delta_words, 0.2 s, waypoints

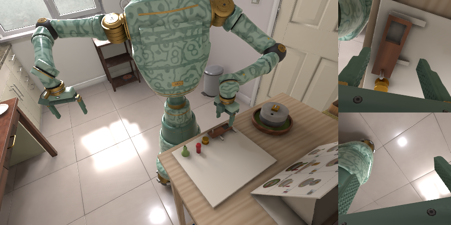R -495 484 604, 0 100 0, -99 0 -13, 110. L 201 638 642, 0 100 1, 55 0 -83, 68. Base. Camera 738, -7 66 75, 99 11 0

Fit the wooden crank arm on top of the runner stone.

R right 0 L left 15 down 25 near 2 cw 6 B500500500
